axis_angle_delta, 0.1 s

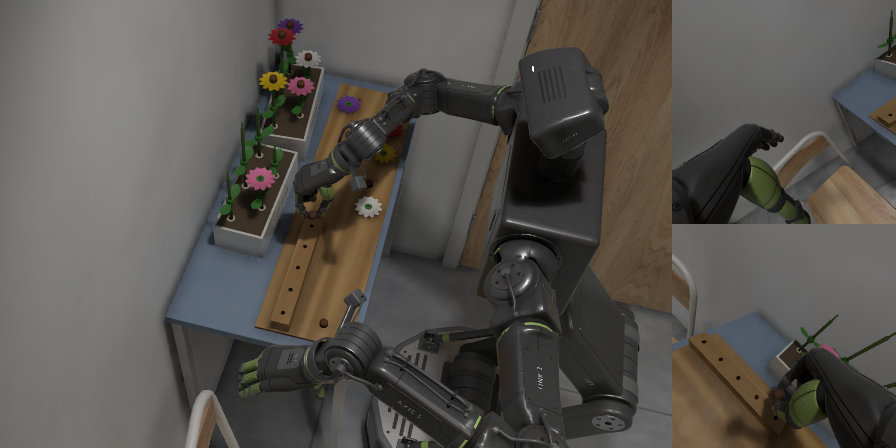R 464 -30 909, -3 10 -99, 96 27 0, 6, tips 15 31 124, 16 59 126, 7 44 64, -10 41 58, -21 41 53. L 382 448 1071, 0 0 -100, -100 0 0, 96, tips 15 12 123, 21 -106 124, 4 -106 125, -13 -107 122, -28 -104 102. Base. Camera 221 992 2254, 11 -60 -80, -97 -25 5

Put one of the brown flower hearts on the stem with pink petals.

right position: 3.8 -1.6 2.9; rotation: -0.03 -0.04 -1.00 5.3; gripper: 0.0; thumb: 0.1 0.8 -0.2; index: 0.1 -0.8 -0.2; middle: 0.0 0.1 0.0; ring: -0.1 0.1 -0.1; little: 0.0 0.0 0.0
left position: 0.0 0.0 0.0
base: 0.0 0.0 0.0
